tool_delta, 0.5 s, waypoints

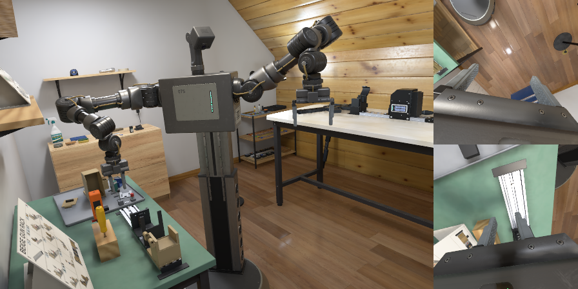R -493 512 1258, 2 100 -5, 86 1 51, 39. L 324 246 1064, 0 100 0, 97 0 -25, 110. Base. Camera 1527, -2 27 96, 100 9 0

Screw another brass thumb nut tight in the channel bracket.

R701470466499502500500 L500500500500500500500 B500500500
